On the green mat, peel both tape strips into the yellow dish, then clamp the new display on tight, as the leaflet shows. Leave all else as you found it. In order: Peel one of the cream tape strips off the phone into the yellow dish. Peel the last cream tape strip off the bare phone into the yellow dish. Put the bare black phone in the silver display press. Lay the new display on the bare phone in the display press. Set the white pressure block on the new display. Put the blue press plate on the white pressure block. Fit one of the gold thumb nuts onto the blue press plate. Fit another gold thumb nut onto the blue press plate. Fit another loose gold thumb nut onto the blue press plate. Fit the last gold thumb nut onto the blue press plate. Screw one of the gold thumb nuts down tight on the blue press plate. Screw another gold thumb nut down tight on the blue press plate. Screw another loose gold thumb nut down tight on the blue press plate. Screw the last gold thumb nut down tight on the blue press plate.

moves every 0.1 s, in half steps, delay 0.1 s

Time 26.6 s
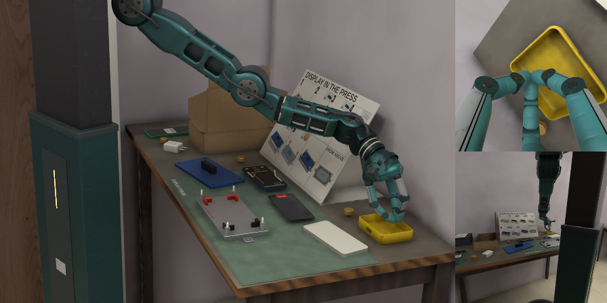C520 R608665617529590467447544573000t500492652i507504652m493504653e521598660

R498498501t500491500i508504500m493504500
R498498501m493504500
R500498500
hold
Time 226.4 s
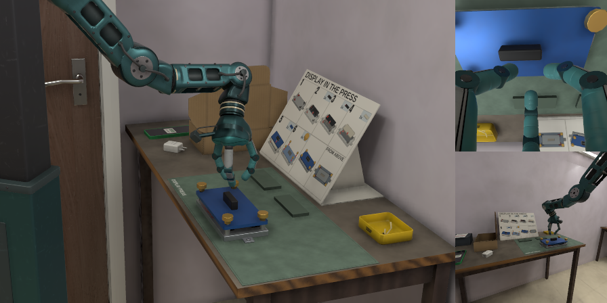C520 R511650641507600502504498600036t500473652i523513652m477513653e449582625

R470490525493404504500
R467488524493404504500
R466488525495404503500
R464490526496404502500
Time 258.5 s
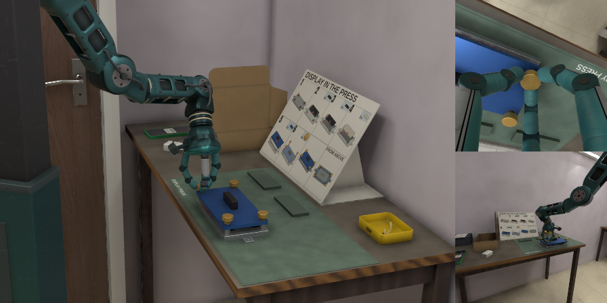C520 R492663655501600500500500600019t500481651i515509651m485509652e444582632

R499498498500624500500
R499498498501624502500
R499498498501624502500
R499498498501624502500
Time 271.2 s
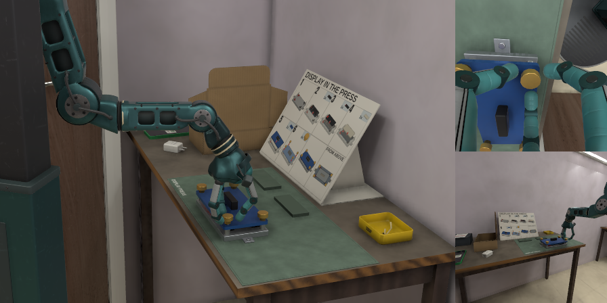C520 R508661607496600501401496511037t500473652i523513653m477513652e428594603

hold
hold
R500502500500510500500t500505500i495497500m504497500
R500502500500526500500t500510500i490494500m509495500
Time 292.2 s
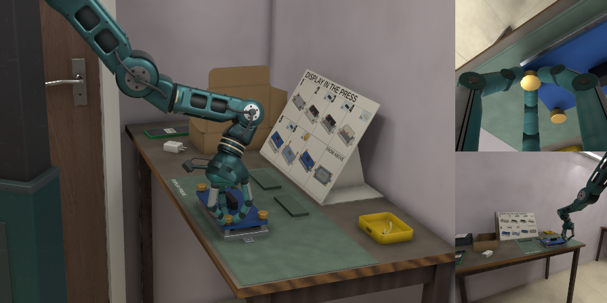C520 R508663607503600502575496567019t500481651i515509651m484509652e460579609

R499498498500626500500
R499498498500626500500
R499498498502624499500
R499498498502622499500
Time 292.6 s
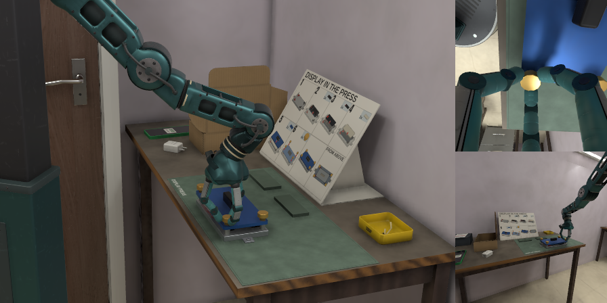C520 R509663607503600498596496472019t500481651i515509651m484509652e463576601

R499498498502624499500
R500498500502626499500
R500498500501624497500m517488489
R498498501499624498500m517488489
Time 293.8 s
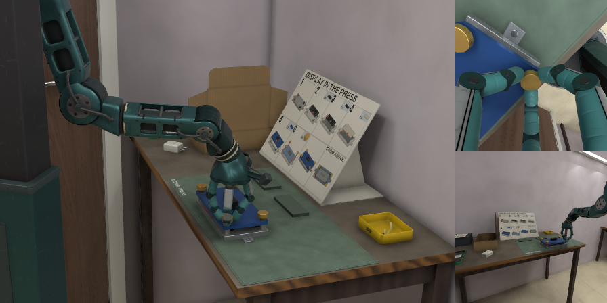C520 R508663607495600500405496470019t500481651i515509651m485509652e429594601

Ri484490490m517488489
Ri484490490m517488489
Rt500512495i485491492m515489491
R500498500499492498500t500505498i493496497m507495497
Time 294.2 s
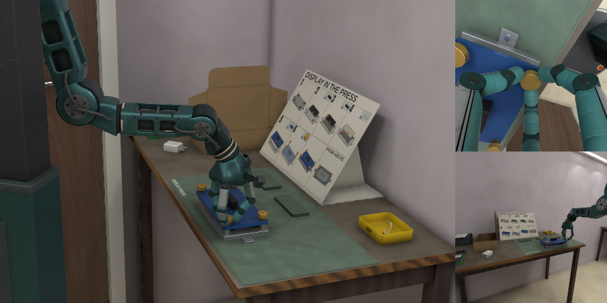C520 R508663607496600500403496477019t500481651i515509651m485509652e428594601

R500498500499480498500t500499500i500500501m500500501
R500498500498454501500i501500500m499500500
R500500500498424501500t500499499i501501499m499501499
R500500500500402500500t500499499i502501499m498501499
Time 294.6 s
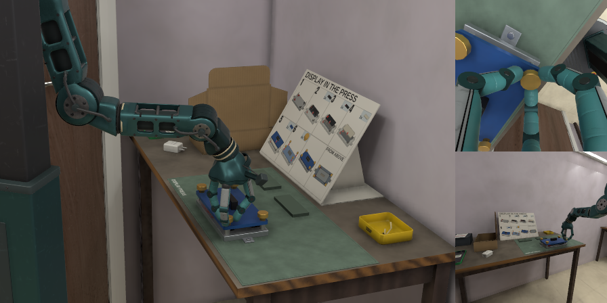C520 R508663607496600498411496455023t500479652i517510652m483510652e430593601

R500500500502388499500t500498500m498501500
R502498499502380499500t500498500i502501500m498501500
R502498499500376500500t500499500
R502498499500376500500t500501500
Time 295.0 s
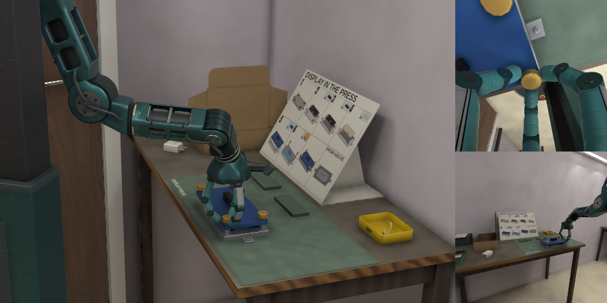C520 R508663607498600497461496408027t500477651i519511652m482511652e438591599

R502500499500376500500t500500501i501501500m498501500
R500500500501376502500t500499501m498501501
R500500500499376503500t500498501i502501501m498501501
R500498500498374501500
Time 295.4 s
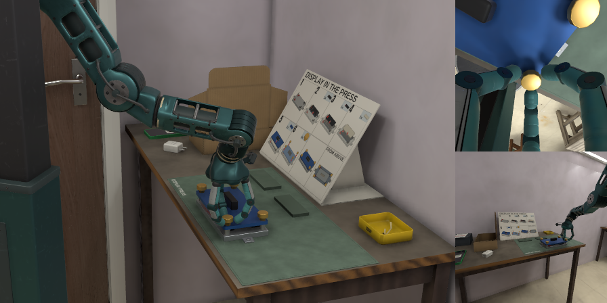C520 R508663607502600498557497418030t500477652i520512652m480512652e457581599

R500498500498376501500t500498500m499501500
R500498500498376501500t500499500
R500500500498376501500
R499500498497374499500
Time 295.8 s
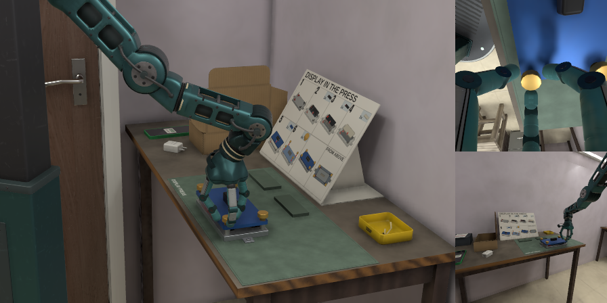C520 R508663607504600500598496482033t500475652i521512653m479512652e464575603

R500500500497374499500
R500500500497374499500
R500500500499376498500
R500500500499376498500
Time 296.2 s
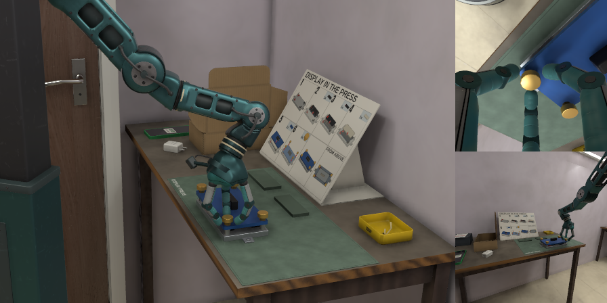C520 R508663607502600503567496574033t500475652i521512653m478513652e457581609

R500500500499376498500
R502500499499376498500
R500500500499374498500
R500500500499374498500
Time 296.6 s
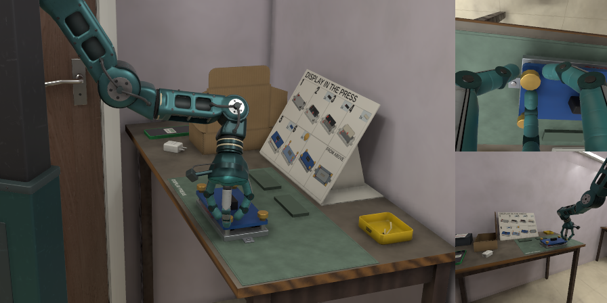C520 R508663607498600504484496599033t500475652i521512653m478513652e442589608

R500500500501376497500
R500500500501380497500
R500500500503390496500
R502500499503400496500
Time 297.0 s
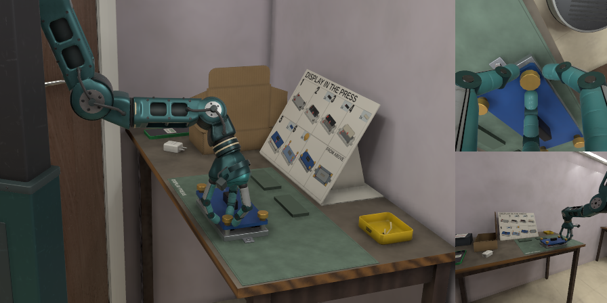C520 R508663607496600501414495551033t500475652i521512653m478513652e430593604

R504498498502428495500
R502498499501466497500
R500500500
R501500502500498500500
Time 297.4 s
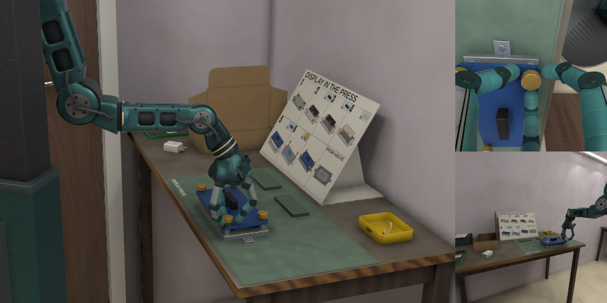C520 R508663607497600501401497512033t500475652i521512653m478513652e428594603

hold
R500500500
Ri499500500
R497500499500508500500t500505500i495497500m505497500
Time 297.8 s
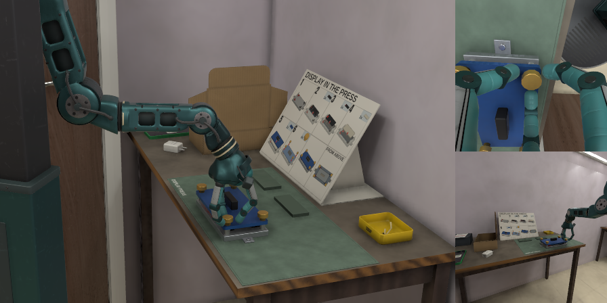C520 R509663607497600501401497511033t500475652i521512653m478513652e428594603

R498500501500518500500t500511500i490494500m510494500
R498502501500542500500t500505500i497499499m503498499
R500502500500572500500t500505498i492495496m508496496
R500502500501596502500t500512493i484491490m515491490
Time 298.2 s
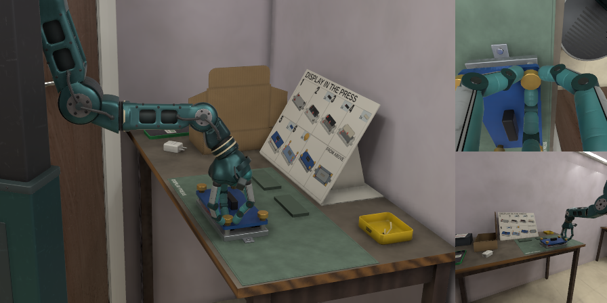C520 R508663607497600502408497540022t500480653i516509652m483510652e429593604

R500500500500610500500t500519490i477487486m523487486
R500500500500620500500
R500498500500624500500t500517491i479488487
R500498500498624501500
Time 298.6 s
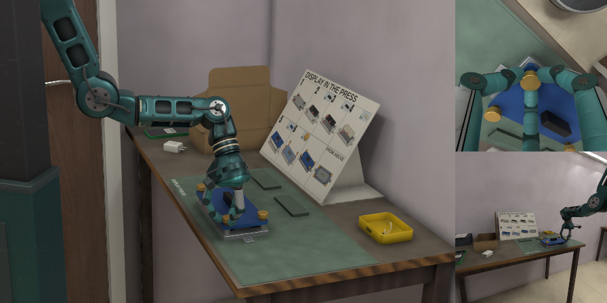C520 R508663607500600504468496595019t500482652i515508651m484509651e440590608

R500498500498624501500
R500498500501624502500
R500498500501624502500
R500498500501624502500
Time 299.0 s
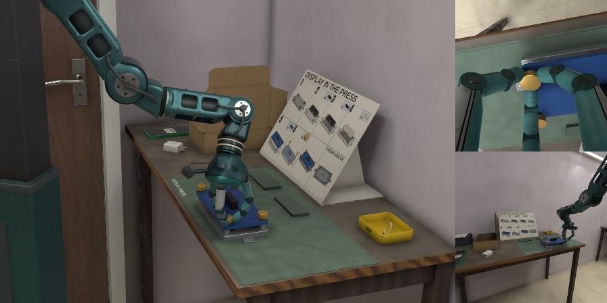C520 R508663607502600503545496589019t500482651i515509651m484509651e452584610

R500498500500624500500
R499498498500624500500
R499498498501626502500
R499498498501624502500
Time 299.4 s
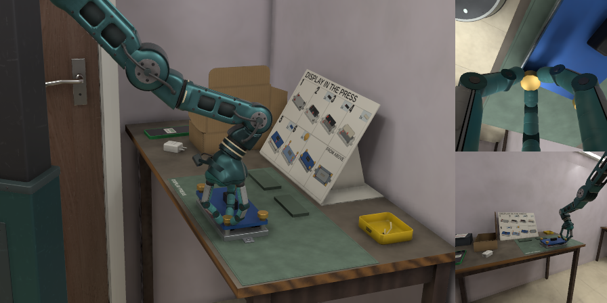C520 R508663608504600500598496521019t500482651i515509651m484509651e464575607

R499498498502624499500
R499498498501624497500
R499498498502624499500
R499500498502624499500
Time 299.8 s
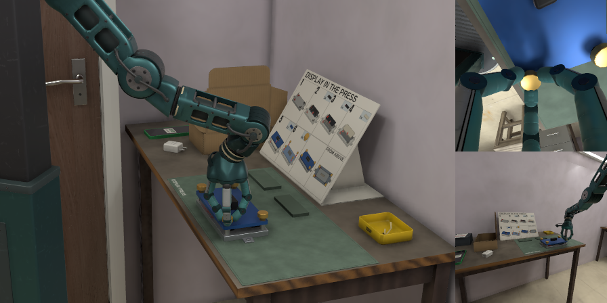C520 R509663607502600497577496437019t500482651i515509651m484509651e461578600

R499500498499626498500
R497498499499626498500
R497498499501626497500
R497500499501624497500m520487487
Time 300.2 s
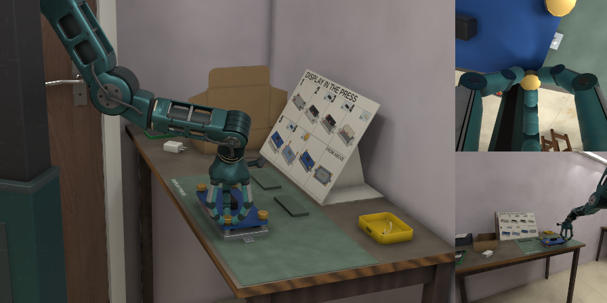C520 R508663607498600497487496401019t500482651i515509651m485509651e443589598

R498498501499624498500
R498498501499622498500
R498498501498614496500
R498498501498604496500
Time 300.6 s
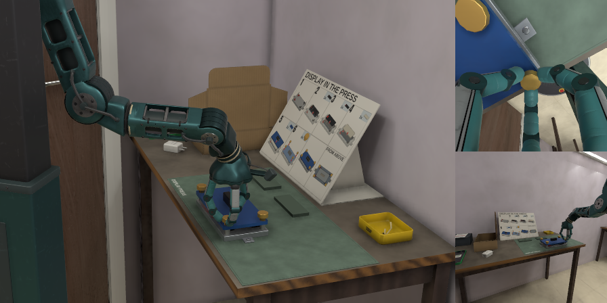C520 R508663607495600499417496445019t500481651i515509651m485509651e431593600

R500498500498576496500
R500498500498538496500i479487487m520487487
Ri479487487m520487487
Ri479487487m520487487
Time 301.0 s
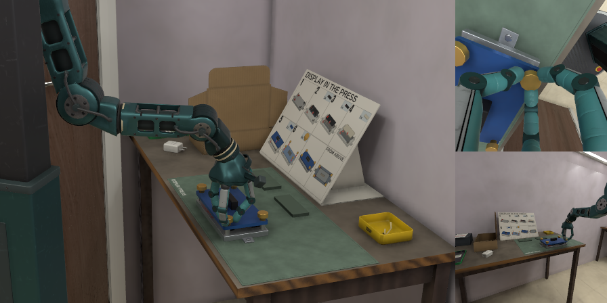C520 R508663607496600500403496475019t500481651i515509651m484509651e428594601

Rt500518491i480487487m520487487
R501498502499498498500t500509496i489493495m511493495
R500498500499488498500t500499500i499500500m501500500
R500498500499464498500i501500500m499500500
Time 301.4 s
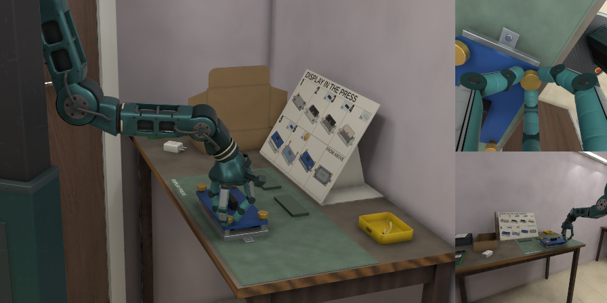C520 R508663607497600500404497471021t500481652i516509652m484509652e428594601

R500500500499432498500t500499500m499501500
R500500500502412499500t500499499i501501499m498501499
R500500500502402499500t500498500i502501500m498501500
R502500499502398499500t500497500m497501500
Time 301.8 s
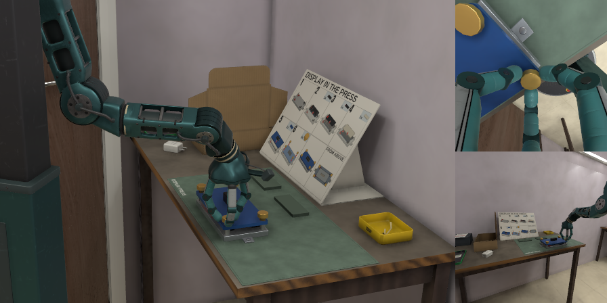C520 R508663607498600499429497430025t500478652i518510652m482510651e431593600

R502500499504398498500t500498500i501501499
R502500499504398498500t500499500
R502500499503398501500i502501500m499501500
R502498499503416501500i502501501m499501500
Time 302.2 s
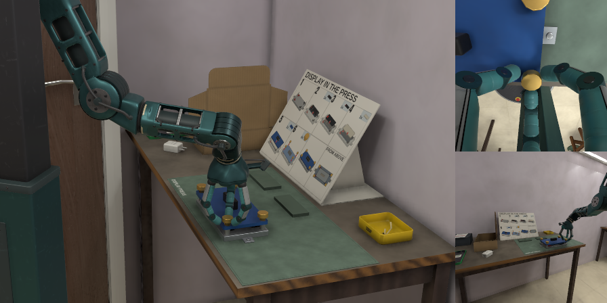C520 R508663607500600499504499400029t500476652i519511651m480512652e446587597

R500498500503456501500t500499500i502501501
Rt500499501m499501501
hold
hold
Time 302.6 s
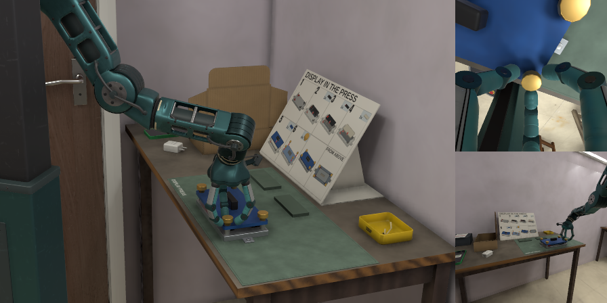C520 R508663607500600501524501403032t500475652i521512652m479512652e450585597

R500500500498504501500t500504500i496498500m504498500
R502500499498508501500t500510500i491495500m509495500
R502500499500514500500t500504499i496498499m505497498
R500500500500522500500t500514494i483490491m517490491
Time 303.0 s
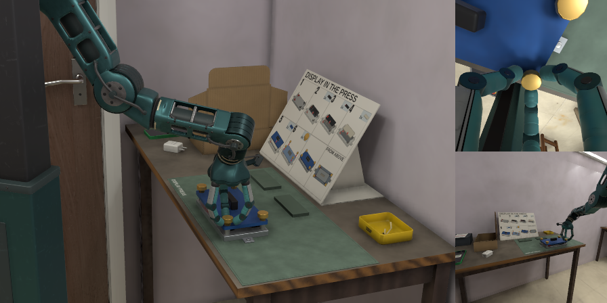C520 R508663607499600500518500402023t500480653i517510653m483510653e449586597

R498500501499546498500t500524485i471483478m530483477
R500500500499572498500t500527483i468481475m532481475
R499498498500584500500t500527483i468481474m533481474
R499496498500588500500t500529482i465480471m535480471
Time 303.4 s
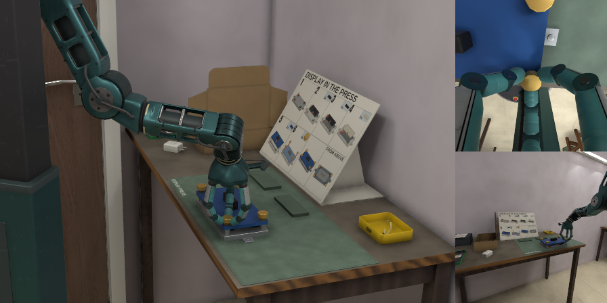C520 R508664607499600500474500403018t500483651i515509651m485509651e441590597

R499498498499588498500
R500498500501584497500
R500496500501556497500
hold
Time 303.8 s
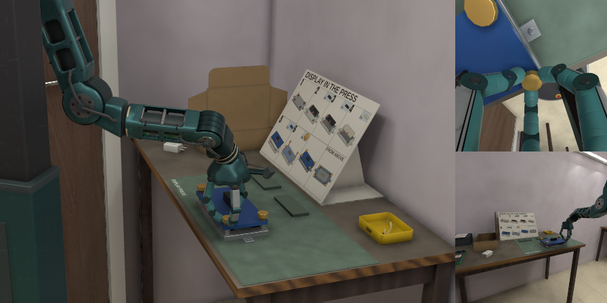C520 R509663608500600501429500429019t500484651i517510651m485509651e431593599

hold
hold
R496498497500532500500t500527483i463479469m536480470
R496498497500556500500
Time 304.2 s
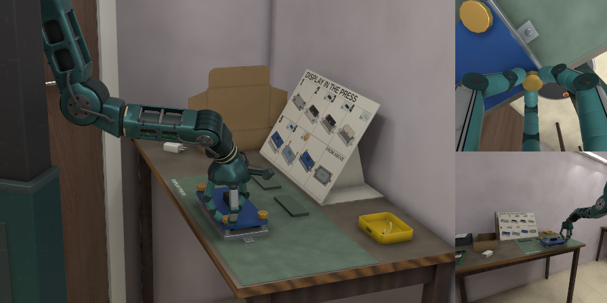C520 R509663608500600501423500436018t500484651i516509651m484509651e430593600

R497498499500544500500
hold
R499498498
hold
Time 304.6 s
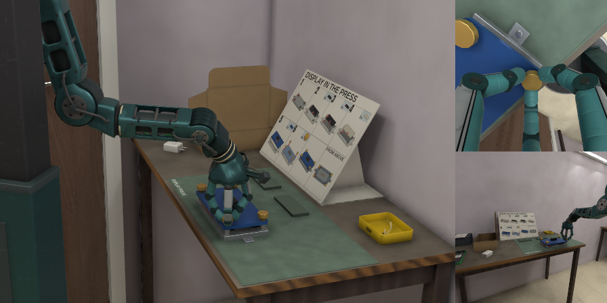C520 R509663608500600501413501451018t500484651i516509651m485509651e428594600

Rt500521488i471484479m529484480
Rt500508497i489494495m511494495
R499496498t500499500i500500501m500500501
Rt500499500i501501500m499500500
R499494498t500499499i501501499m499501499
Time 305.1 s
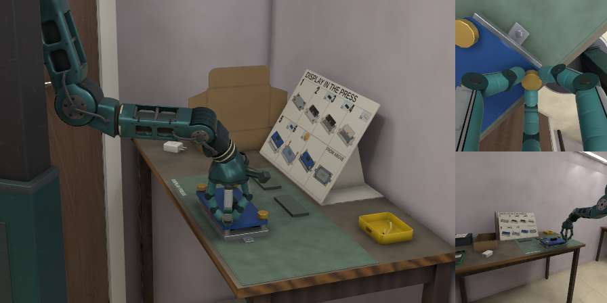C520 R508663607500600501413500451022t500481652i517510652m483510653e428594600

R498476501t500499499i502501499m499501499
R496454500498498501500t500495499i505503499m495503499
R484430499498486501500t500488500i510506500m490506500
R467416497500470500500t500483501i514508501m486508501
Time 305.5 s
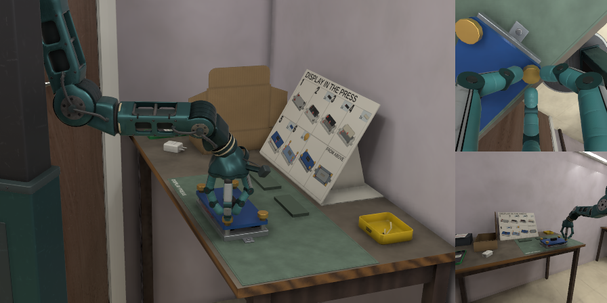C520 R508656607500600500413500450029t500477651i520512651m480511651e426594600

R439418496500456500500
R420430495501448502500t500493501
R430448496501454502500m497502500
R453464497501468502500
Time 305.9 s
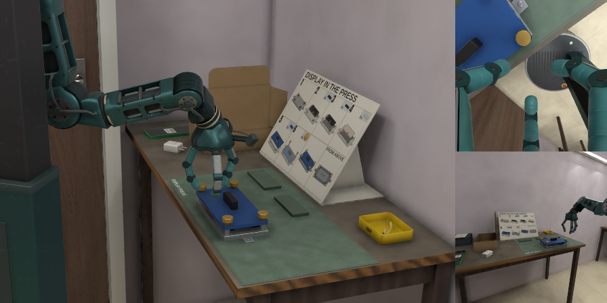C520 R497642607501600500429501429057t500463652i532518652m469518652e419595600

R477482499499484503500
hold
hold
hold
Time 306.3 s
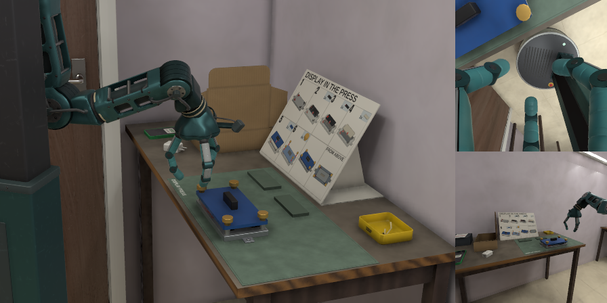C520 R491637606500600500440500420059t500462652i533519652m467519652e417596600

hold
hold
hold
hold
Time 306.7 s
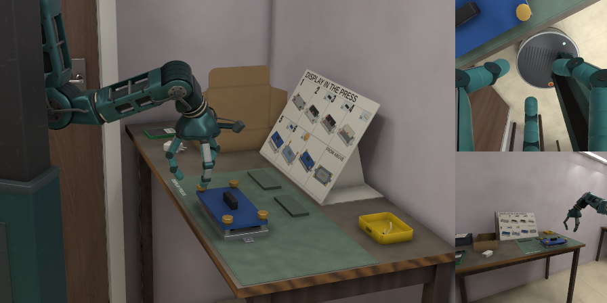C520 R491637606500600500440500420059t500462652i533519652m467519652e417596600

hold
hold
hold
hold
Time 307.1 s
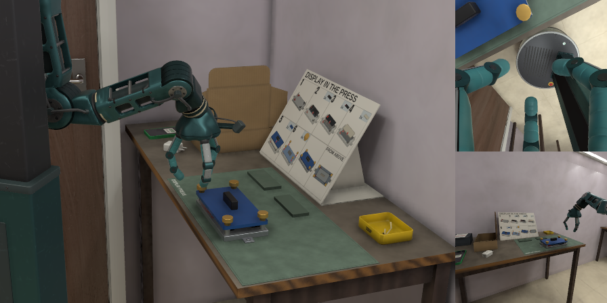C520 R491637606500600500440500420059t500462652i533519652m467519652e417596600

hold
hold
hold
hold
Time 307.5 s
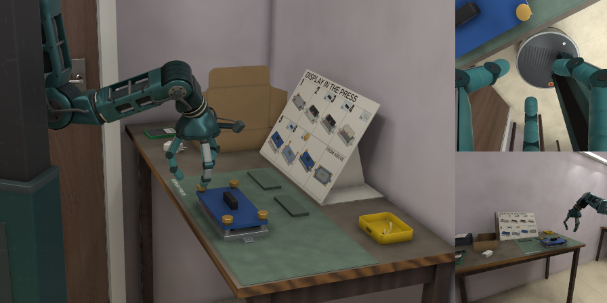C520 R491637606500600500440500420059t500462652i533519652m467519652e417596600

done
